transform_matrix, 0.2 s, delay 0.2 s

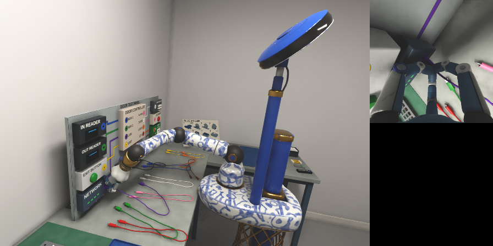R 651 278 87, 54 0 -84, -84 -8 -54, 0, tips 0 -3 130, 8 7 136, -7 7 135. Base. Camera 137 1055 663, 19 -95 -24, -97 -22 8
matrix: 0.071 -0.836 0.545 0.651 -0.996 -0.084 0.000 0.278 0.046 -0.543 -0.839 0.087; gripper: 0.000; thumb: 0.000 -0.003 0.130; index: 0.008 0.007 0.136; middle: -0.007 0.007 0.135
base: 0.000 0.000 0.000

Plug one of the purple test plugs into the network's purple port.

matrix: 0.071 -0.830 0.553 0.661 -0.996 -0.085 0.001 0.277 0.046 -0.551 -0.833 0.087; thumb: 0.000 -0.008 0.129; index: 0.000 0.000 0.125; middle: 0.000 0.000 0.125
